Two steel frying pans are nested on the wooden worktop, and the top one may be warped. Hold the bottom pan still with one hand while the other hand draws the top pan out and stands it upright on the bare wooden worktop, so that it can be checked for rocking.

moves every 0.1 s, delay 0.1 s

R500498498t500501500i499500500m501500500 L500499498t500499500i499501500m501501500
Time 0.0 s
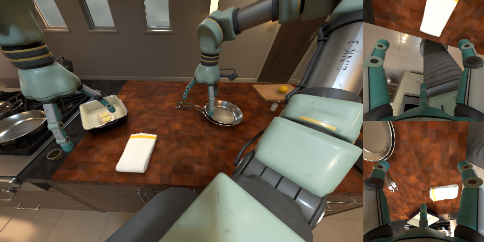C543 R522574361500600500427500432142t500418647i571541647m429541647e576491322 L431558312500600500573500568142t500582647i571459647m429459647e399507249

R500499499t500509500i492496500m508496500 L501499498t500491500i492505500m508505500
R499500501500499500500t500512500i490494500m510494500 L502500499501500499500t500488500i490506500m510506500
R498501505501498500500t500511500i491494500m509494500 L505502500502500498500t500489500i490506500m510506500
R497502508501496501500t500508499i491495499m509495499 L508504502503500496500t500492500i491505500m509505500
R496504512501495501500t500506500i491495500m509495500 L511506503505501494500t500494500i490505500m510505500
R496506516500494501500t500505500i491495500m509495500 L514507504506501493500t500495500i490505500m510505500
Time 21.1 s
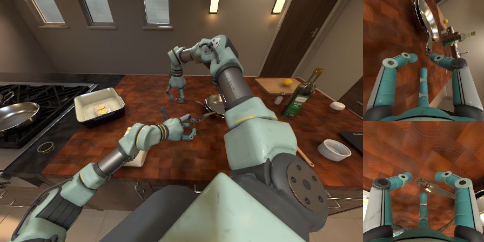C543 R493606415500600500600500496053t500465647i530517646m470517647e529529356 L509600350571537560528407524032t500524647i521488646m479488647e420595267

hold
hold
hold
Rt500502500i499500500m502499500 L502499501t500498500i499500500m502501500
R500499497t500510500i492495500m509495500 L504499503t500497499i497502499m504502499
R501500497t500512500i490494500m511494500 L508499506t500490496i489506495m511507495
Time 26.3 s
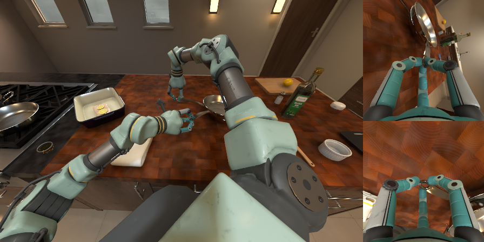C543 R493607415500600500600500496021t500482645i516510645m483508646e529529356 L508590347571538560529407524000t500509645i507495645m496496645e416588269

Rt500509496i482493490m522497489 L490510487501500498500t500481488m522515480
L493506491t500480488m523516480
Lm523516479
hold
Rt500508497m522498490 L500500497500500501500
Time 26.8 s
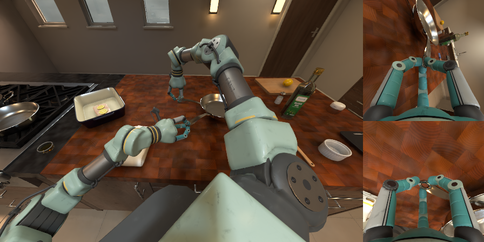C543 R493607415500600500600500496021t500482645i516510645m483508646e529529356 L504594343572534560526406523000t500509645i507495645m496495645e413595263

hold
Ri483493491 L500499497
Rt500507497i485494492m521499490 Lt500483490i478514483m521515483
Rt500506497i487494493m520499491 L500500497500501500500t500484490i480513484m519514484
Rt500505498i487495494m519500492 L499504496501500499500
L498507496502500499500
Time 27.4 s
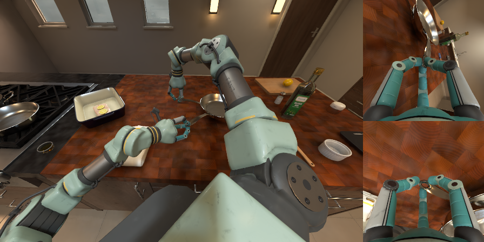C543 R493607415500600500600500496021t500482645i517510645m483509646e529529356 L504594343572534560526406522000t500509645i507495645m496495645e413596263

Ri485494493m518499492 L498508495503500498500t500483490i478514483m521515483
Ri486494493 L497507494t500482489i478514482m522515481
Rt500504498m517500492 L496504493t500481489i477515481
Ri487495494 L496500494t500481488i476515480m523516479
Rm517500493 L497499495
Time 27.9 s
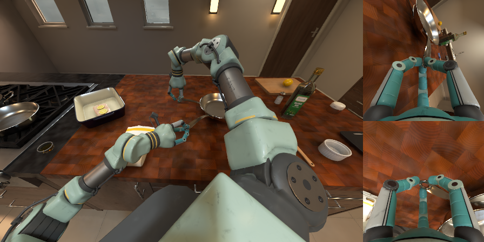C543 R493607415500600500600500496022t500482645i517510645m483509646e529529356 L503598342573530561523405519000t500509645i507495645m496495645e412601259

Ri486494493 Lt500485491i481513485m519513485
Rt500505498i484493492m519499492 Lt500489494i485510490m514511489
Rm519499491 Lt500492496i489508493m510508493
Lt500491496i488508492m511509492
Ri485493493m518499492 L499498497t500489495i487509491m513510491
L497498495t500488494i485510490m514510490
Ri485493492 L493498492t500487493i485510489m515511489
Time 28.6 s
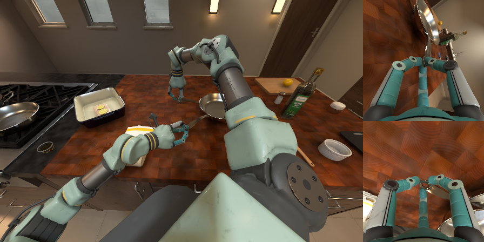C543 R493607415500600500600500496022t500482645i517510645m484509646e529529356 L502598341573530561524405519001t500510646i507495646m496495646e411601258

Rm518500492 L489498488i484511488m516511487
L486498484t500486492i483511487m517512487
L483499482t500485491i482512486m517512486
L481499480t500484491i481512485m518513485
L479499479t500484490i480513484m519513484
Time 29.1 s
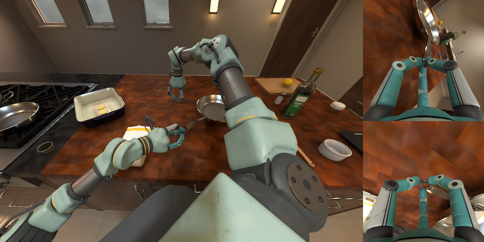C543 R493607415500600500600500496022t500482645i517510645m484509646e529529356 L497598336573530561524405519000t500510646i507495646m496495646e406602254

L479499478t500483490i479513484m520514483
L479499478t500482489i478514483m521514482
L479499478t500484490i480513484m519514483
L479498479t500486492i482512486m517512486
Rt500504498 L481499480t500490495i487509491m512510491
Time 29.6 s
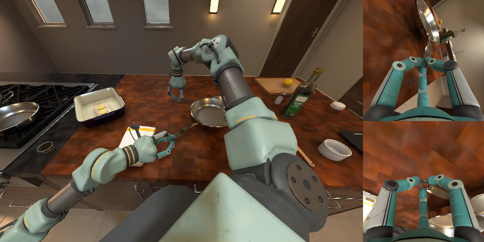C543 R493607415500600500600500496022t500482645i517510645m484509646e529529356 L488598327573530562523405519000t500509645i507495645m496495645e397602244

L482499481t500494497i491506494m508507494
L484500483t500493496i490507493m509508493
Ri484493492m518499492 L485501484t500491496i489508493m510508493
Rt500505498i483492491m519499491 L487503485t500490495i488509491m511509491
L488504486i487509491m512510491
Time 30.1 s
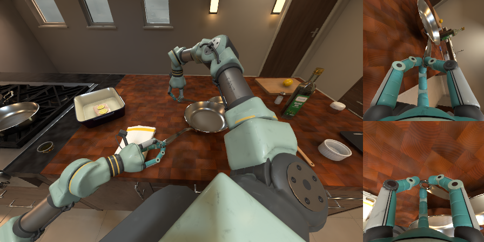C543 R493607415500600500600500496022t500482645i517510645m484509646e530530356 L479599320573530561524405519001t500510645i507494646m496495646e391602235

L490504488t500489494i486510490m513511490
Ri484493491 L491505490t500488494i485510489m514511489
Ri484493492 L492506490
L494507491t500492496i489508492m510509492
L495508493t500495497i492507494m507507494
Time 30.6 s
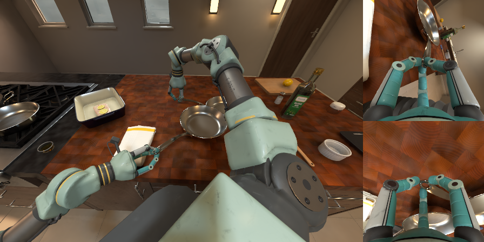C543 R493607415500600500600500496021t500483645i517510645m484509646e530530356 L474602315573530561524405519001t500509645i507494646m496494646e387603228

Ri485493492 L496507494t500494497i491507494m508508494
Rt500503499m517498492 L495506494t500493496i490508493m510508493
L494505493t500491496i488509493m511509493e494497493
Ri484493492 L494505492t500490495i487509491m512510491
Ri484494492 L494503492500500501500i486510491m513510491
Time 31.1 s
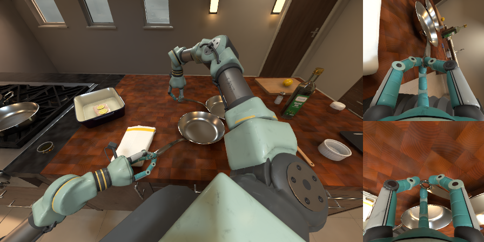C543 R493607415500600500600500496022t500483645i518511645m484510646e529530356 L471606313573531561524405519001t500509645i507494646m496495645e385603223

Ri485494493 L494502492t500489494i485510489m514511489
Rm516498493 L494501493t500488494i484511489m515511489
L494501492t500487493i483511488m516512488
Rt500502499 L493500491t500486492i482512487m517512487
L491499490499500500500t500485492i482513486m518513486
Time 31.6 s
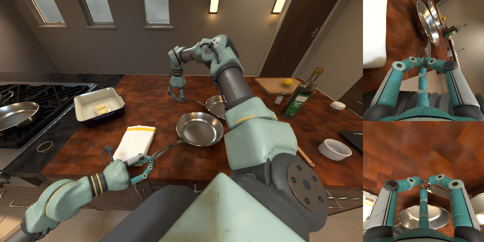C543 R493607415500600500600500496022t500483645i518511645m484510646e529529356 L469607310573531561525405519001t500509645i507494646m496495646e383602220

Ri485495493 L489498488t500485491i481513485m519514485
L488498487t500484491i480514485m520514484
Ri485494493 L488499487t500483490i479514483m520515483
Rt500501500i486495494m513498494 L490499489t500485492i481513486m518513486
Rt500499500i488496495m511498495 L492499490t500487492i483512487m516512487
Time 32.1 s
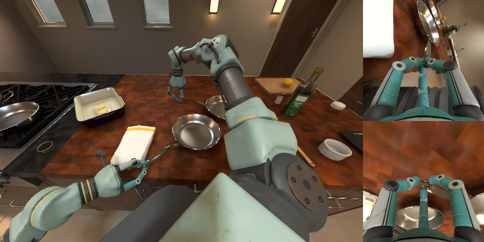C543 R493607415500600500600500496022t500483645i518511645m484510646e529529356 L464608306573531561524405520000t500509645i507494646m496495646e380601213

L494499492t500491496i488509492m511509492
Ri487496494 L495499494
Rt500503499i494496498m507496497 Lt500490495i487509491m512510491
Rm506496497 Lt500489494i486510490m513511490
Ri494496497m507496497 Li485511489m514511489
